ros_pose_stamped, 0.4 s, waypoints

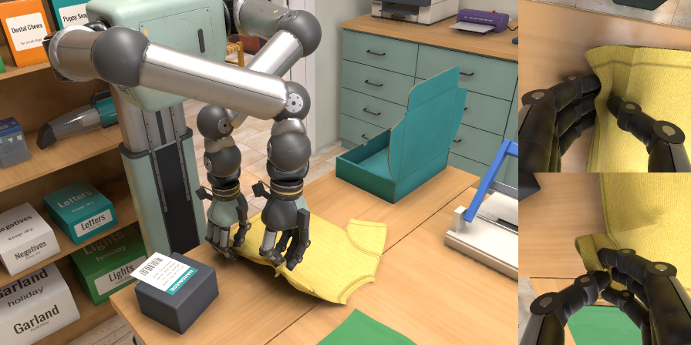R 621 -126 94, 1 -14 -99, 0 99 -14, 0, tips 0 -4 141, 23 2 144, 0 13 147, -23 2 144. L 450 -125 18, 0 -1 -100, -8 100 -1, 6, tips 0 11 144, 23 -13 147, 0 -13 146, -23 -13 147. Base. Camera 1128 -559 706, -67 52 -52, 65 76 -7
right_pose: {position: {x: 0.6210, y: -0.1264, z: 0.0944}, orientation: {x: 0.001, y: 0.998, z: -0.071, w: 0.003}}
right_gripper: {position: 0.0000}
right_thumb: {thumb_x: 0.0000, thumb_y: -0.0037, thumb_z: 0.1414}
right_index: {index_x: 0.0230, index_y: 0.0021, index_z: 0.1438}
right_middle: {middle_x: 0.0000, middle_y: 0.0129, middle_z: 0.1472}
right_ring: {ring_x: -0.0230, ring_y: 0.0020, ring_z: 0.1437}
left_pose: {position: {x: 0.4498, y: -0.1246, z: 0.0182}, orientation: {x: -0.041, y: 0.999, z: -0.007, w: 0.001}}
left_gripper: {position: 0.0061}
left_thumb: {thumb_x: 0.0000, thumb_y: 0.0111, thumb_z: 0.1439}
left_index: {index_x: 0.0230, index_y: -0.0127, index_z: 0.1465}
left_middle: {middle_x: 0.0000, middle_y: -0.0127, middle_z: 0.1465}
left_ring: {ring_x: -0.0230, ring_y: -0.0130, ring_z: 0.1467}
base: {forward: 0.0000, left: 0.0000, turn_left: 0.000}

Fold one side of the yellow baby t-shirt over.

right_pose: {position: {x: 0.6217, y: -0.1232, z: 0.0944}, orientation: {x: -0.004, y: 0.998, z: -0.070, w: 0.002}}
right_thumb: {thumb_x: 0.0000, thumb_y: 0.0033, thumb_z: 0.1376}
right_index: {index_x: 0.0230, index_y: 0.0023, index_z: 0.1435}
right_middle: {middle_x: 0.0000, middle_y: 0.0014, middle_z: 0.1429}
right_ring: {ring_x: -0.0230, ring_y: 0.0024, ring_z: 0.1434}
left_pose: {position: {x: 0.4499, y: -0.1235, z: 0.0215}, orientation: {x: -0.039, y: 0.999, z: -0.019, w: -0.001}}
left_gripper: {position: 0.0094}
left_thumb: {thumb_x: 0.0000, thumb_y: 0.0145, thumb_z: 0.1448}
left_index: {index_x: 0.0230, index_y: -0.0121, index_z: 0.1465}
left_middle: {middle_x: 0.0000, middle_y: -0.0122, middle_z: 0.1467}
left_ring: {ring_x: -0.0230, ring_y: -0.0125, ring_z: 0.1466}
